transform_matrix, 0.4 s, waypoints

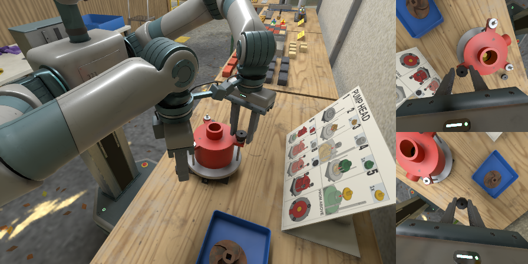R 573 -204 202, 0 0 -100, 62 -78 0, 32. L 653 9 172, 0 1 -100, -97 25 0, 46. Base. Camera 753 -444 586, -36 65 -67, 88 47 -2
right matrix: 0.784 0.621 -0.001 0.573 0.621 -0.784 0.001 -0.204 0.000 -0.001 -1.000 0.202; gripper: 0.032
left matrix: -0.252 -0.968 -0.001 0.653 -0.968 0.252 0.006 0.009 -0.005 0.003 -1.000 0.172; gripper: 0.046
base: 0.000 0.000 0.000

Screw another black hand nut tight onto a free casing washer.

right matrix: 0.784 0.621 -0.001 0.573 0.621 -0.784 0.000 -0.204 -0.001 -0.001 -1.000 0.202; gripper: 0.000
left matrix: -0.230 -0.973 -0.003 0.654 -0.973 0.230 0.005 0.009 -0.005 0.004 -1.000 0.171; gripper: 0.000
